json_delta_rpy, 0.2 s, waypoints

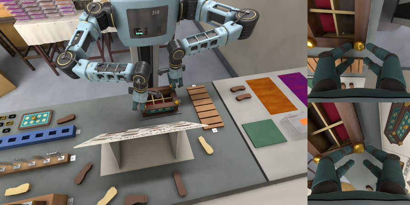R 439 -107 94, -3 -9 -100, 94 -33 0, 30, tips 18 -23 131, 19 23 131, -19 18 129, -19 -19 129. L 339 99 94, 0 9 -100, -100 -2 0, 29, tips 19 23 131, 19 -23 131, -19 -19 130, -19 19 130. Base. Camera 840 -119 691, -56 11 -82, 20 98 -1

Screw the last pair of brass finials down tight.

{"right": {"position": {"x": 10.9, "y": -1.1, "z": 0.4}, "rotation": {"roll": 0.0, "pitch": 0.0, "yaw": 35.0}, "thumb": {"thumb_x": 0.0, "thumb_y": -0.6, "thumb_z": 0.0}, "index": {"index_x": 0.0, "index_y": 0.5, "index_z": 0.0}, "middle": {"middle_x": 0.0, "middle_y": 4.5, "middle_z": 1.2}, "ring": {"ring_x": 0.0, "ring_y": -3.1, "ring_z": 0.8}}, "left": {"position": {"x": -10.7, "y": -2.8, "z": -0.4}, "rotation": {"roll": 0.0, "pitch": 0.0, "yaw": 35.0}, "grip": 0.27, "thumb": {"thumb_x": 0.0, "thumb_y": 0.1, "thumb_z": 1.0}, "index": {"index_x": 0.0, "index_y": -0.1, "index_z": -0.1}, "middle": {"middle_x": 0.0, "middle_y": -4.1, "middle_z": 1.4}, "ring": {"ring_x": 0.0, "ring_y": 3.4, "ring_z": 0.7}}, "base": {"forward": 0.2, "left": -0.1, "turn_left": 0.0}}
